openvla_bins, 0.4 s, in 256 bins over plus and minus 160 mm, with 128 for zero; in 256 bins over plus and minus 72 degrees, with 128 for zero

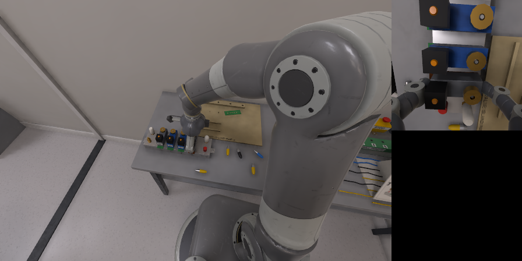R -12 41 761, 0 57 82, 18 -81 56, 76, tips 0 -52 176, 30 124 158, 0 48 178, -30 121 160. Camera 731, 0 -56 -83

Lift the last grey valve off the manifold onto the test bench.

128 128 128 128 128 128 99 128 137 127 128 120 135 128 116 126 128 118 135
